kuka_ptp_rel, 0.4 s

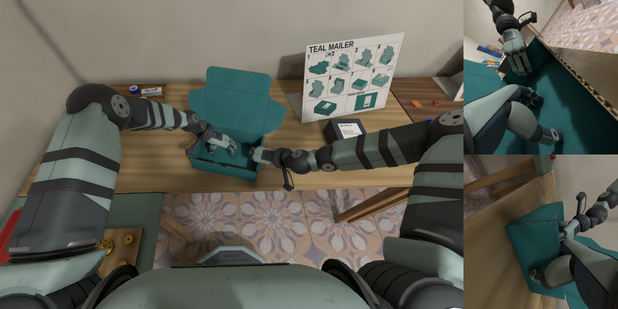R joints 105 40 32 117 -11 23 -123, 484 -115 32, 51 -4 -86, 25 96 10, 9, tips 14 29 103, 18 50 104, 3 51 103, -10 52 101. L joints 105 3 15 75 -25 -28 -79, 518 26 15, 1 -1 -100, 4 100 -1, 62, tips 13 -2 104, 18 -77 105, 3 -77 105, -11 -76 102. Torso joints 725. Base. Head -1 58. Camera 119 -2 644, 53 -1 -85, -2 -100 0

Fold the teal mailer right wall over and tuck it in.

R: PTP_REL {A1 0.09, A2 0.00, A3 0.03, A4 0.21, A5 0.07, A6 0.17, A7 0.04}
R: GRIP(14.1)
R: SET_thumb({thumb_x -1.7, thumb_y -6.1, thumb_z 2.6})
R: SET_index({index_x 0.0, index_y -0.1, index_z 1.6})
R: SET_middle({middle_x 0.0, middle_y -2.8, middle_z 1.8})
R: SET_ring({ring_x -0.5, ring_y -3.0, ring_z 1.3})
L: PTP_REL {A1 0.05, A2 0.00, A3 -0.01, A4 0.09, A5 0.00, A6 0.05, A7 -0.01}
L: GRIP(58.4)
